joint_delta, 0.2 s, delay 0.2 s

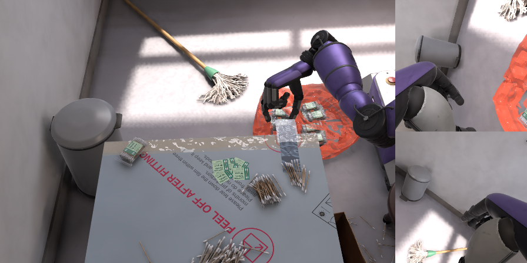R joints 126 59 -64 119 79 -98 56, 759 -380 845, 0 0 -100, 100 0 0, 168, tips 26 -19 216, 37 182 218, 7 183 219, -22 184 213, -49 181 180. L joints 70 -2 -86 82 -5 -108 59, 738 -9 211, 8 58 -81, -100 8 -4, 41, tips 26 -35 218, 27 -128 220, 11 -76 130, -17 -70 116, -37 -69 104. Torso joints 37. Camera 966 1268 1665, 6 -64 -77, -100 0 -7

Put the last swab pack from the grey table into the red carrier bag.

Rt500500500i500500500m500500500r500500500l500500500 L559550531563542482427500t500500500i500500500m500500500r500501500l500500500
